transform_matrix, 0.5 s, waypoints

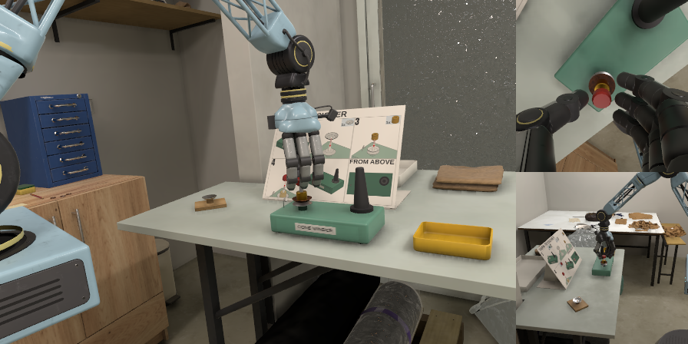R 700 0 132, 1 1 -100, -58 -81 -1, 36, tips 0 -31 176, 30 28 178, 0 29 178, -30 28 178. Camera 43 -577 321, 66 73 -19, 72 -68 -10
matrix: 0.815 -0.580 0.006 0.700 -0.580 -0.815 0.005 0.000 0.002 -0.008 -1.000 0.132; gripper: 0.036; thumb: 0.000 -0.031 0.176; index: 0.030 0.028 0.178; middle: 0.000 0.029 0.178; ring: -0.030 0.028 0.178

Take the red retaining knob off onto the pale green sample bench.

matrix: 0.393 -0.919 0.006 0.700 -0.919 -0.393 -0.004 -0.001 0.006 -0.004 -1.000 0.132; gripper: 0.037; middle: 0.000 0.028 0.178
